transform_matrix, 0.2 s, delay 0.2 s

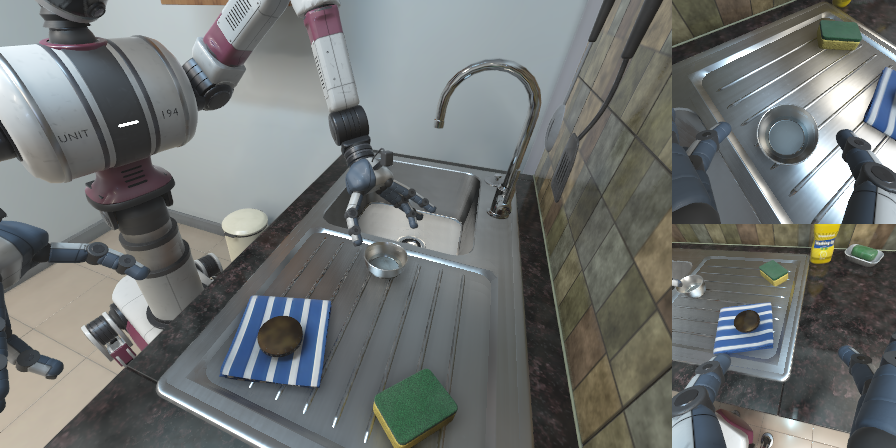R 498 -202 1085, 68 40 -62, 50 -86 0, 114, tips 0 -67 145, 23 103 129, 0 65 147, -23 103 129. L 612 247 996, 67 -32 -67, -44 -90 0, 112, tips 0 66 145, 23 -103 129, 0 -64 146, -23 -100 131. Camera 857 -210 1375, -51 63 -58, 77 63 0
right matrix: 0.533 0.502 0.681 0.498 0.308 -0.865 0.396 -0.202 0.788 -0.001 -0.616 1.085; gripper: 0.114; thumb: 0.000 -0.067 0.145; index: 0.023 0.103 0.129; middle: 0.000 0.065 0.147; ring: -0.023 0.103 0.129
left matrix: 0.602 -0.435 0.670 0.612 -0.294 -0.900 -0.321 0.247 0.743 -0.004 -0.670 0.996; gripper: 0.112; thumb: 0.000 0.066 0.145; index: 0.023 -0.103 0.129; middle: 0.000 -0.064 0.146; ring: -0.023 -0.100 0.131

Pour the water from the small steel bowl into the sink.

right matrix: 0.533 0.502 0.681 0.498 0.308 -0.865 0.396 -0.202 0.788 -0.001 -0.615 1.085; gripper: 0.115; middle: 0.000 0.066 0.147
left matrix: 0.604 -0.432 0.670 0.618 -0.292 -0.902 -0.319 0.243 0.742 -0.003 -0.671 0.978; gripper: 0.101; thumb: 0.000 0.060 0.145; middle: 0.000 -0.059 0.146; ring: -0.023 -0.103 0.129
